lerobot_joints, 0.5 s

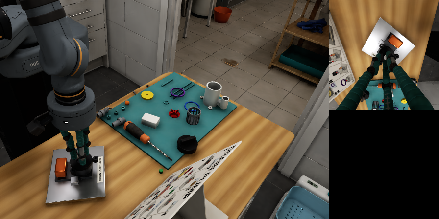R joints 52 -61 30 129 -8 25 -126, 443 -81 89, 0 -1 -100, -76 -64 1, 21. Torso joints 779. Base. Camera 883 -309 672, -47 60 -65, 74 67 8
{"j1.pos": 51.6, "j2.pos": -60.7, "j3.pos": 29.5, "j4.pos": 129.3, "j5.pos": -7.9, "j6.pos": 24.7, "j7.pos": -125.8, "grip.pos": 16, "t1.pos": 779.3, "forward.pos": 0.0, "left.pos": 0.0, "turn_left.pos": 0.0}

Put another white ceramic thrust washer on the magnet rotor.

{"j1.pos": 51.8, "j2.pos": -60.9, "j3.pos": 31.8, "j4.pos": 129.4, "j5.pos": -7.4, "j6.pos": 21.9, "j7.pos": -124.8, "grip.pos": 14, "t1.pos": 779.3, "forward.pos": 0.0, "left.pos": -0.2, "turn_left.pos": 0.0}
